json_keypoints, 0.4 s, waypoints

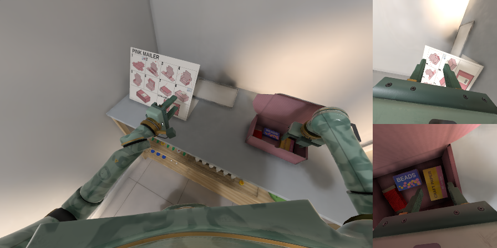R 372 -512 847, 15 -22 -96, -62 -78 8, 62. L 497 16 1003, 82 -58 -5, -6 -1 -100, 44. Base. Camera 142 -5 1357, 58 -4 -81, -8 -100 0
{"right": {"points": [354.3, -485.7, 962.4, 397.6, -479.9, 843.4, 346.7, -544.0, 850.0]}, "left": {"points": [399.2, 85.3, 1009.1, 495.1, 16.0, 971.3, 499.2, 16.5, 1035.3]}, "base": [0.0, 0.0, 0.000]}

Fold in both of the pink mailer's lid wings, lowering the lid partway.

{"right": {"points": [337.4, -428.0, 1011.9, 391.7, -424.9, 899.5, 358.7, -485.5, 903.1]}, "left": {"points": [398.9, 114.7, 1009.1, 494.7, 45.1, 971.8, 498.5, 45.6, 1035.9]}, "base": [-0.1, 0.0, 0.000]}
